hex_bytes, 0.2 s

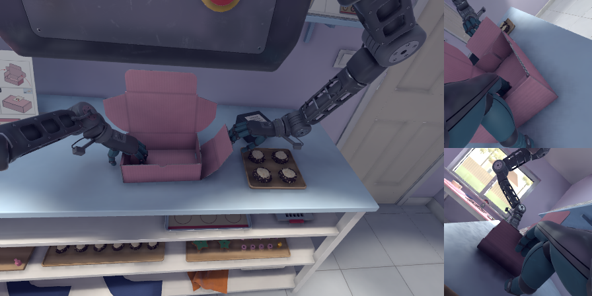R 129 537 664, -61 79 -1, -78 -60 -19, 53, tips 15 13 124, 21 82 125, 4 81 125, -13 82 121. L -240 603 596, -8 97 21, -98 -4 -21, 71, tips 15 -4 125, 21 -90 126, 4 -89 125, -13 -90 122. Base. Camera 624, 8 64 76, 99 -13 0

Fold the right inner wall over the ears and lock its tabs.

7E29448037EE7F77FE6347FF7F28008017EF8017FF812805800800800800800800800800800415800800800800800800800800800800800800800800800
